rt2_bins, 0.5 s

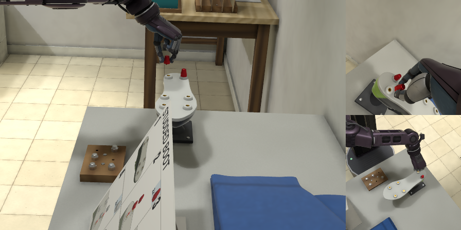R 589 39 1004, 0 0 -100, 100 1 0, 5, tips 12 27 105, 14 50 106, 6 38 53, -9 35 47, -18 35 42. Base. Camera 583 -1344 1499, 2 90 -43, 100 0 4

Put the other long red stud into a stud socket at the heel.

0 130 131 124 128 129 127 255 129 127 128 128 128 128 128 128 128 128 128 128 128 128 128 128 128 128
